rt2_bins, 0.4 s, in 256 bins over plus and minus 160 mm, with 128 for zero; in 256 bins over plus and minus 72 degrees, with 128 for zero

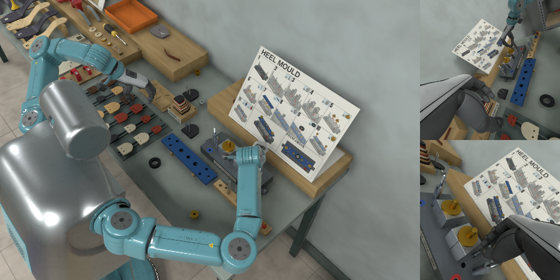R 628 -244 98, 9 3 -100, 94 34 9, 3, tips 16 36 124, 24 51 125, 7 57 126. L 441 165 223, 0 0 -100, -87 50 0, 44, tips 15 -17 124, 24 -76 125, 7 -76 125. Base. Camera 2 -719 1176, 41 48 -78, 75 -66 -1

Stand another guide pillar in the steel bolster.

0 128 128 131 128 128 128 188 127 120 128 128 141 128 128 136 127 128 128 128 128 128 128 138 128 128 128 128 128 128 128 128 128 128 128 128
